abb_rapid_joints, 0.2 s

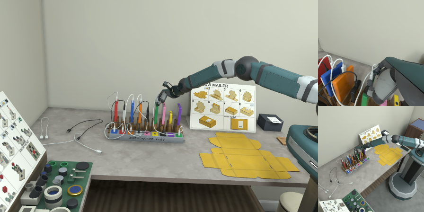R joints 54 76 47 7 48, 579 -644 170, 57 -2 -82, 0 -100 3, 0, tips 19 37 106, 18 59 108, 7 46 63. Torso joints 767. Base. Camera 695 742 707, -9 -93 -37, -99 6 10
MoveAbsJ [53.6,75.9,47.5,6.5,47.6], vmax, fine, tool0;
g_MoveTo 0.0;
Set_thumb [18.8,37.1,106.0];
Set_index [18.2,58.6,107.9];
Set_middle [6.5,45.6,62.8];
Set_torso [767.1];
Set_base [0.0,0.0,0.0];

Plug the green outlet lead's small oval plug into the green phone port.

MoveAbsJ [53.6,75.4,48.3,6.1,47.6], vmax, fine, tool0;
Set_thumb [18.3,49.1,99.5];
Set_index [21.7,44.1,99.4];
Set_middle [6.5,45.6,62.7];
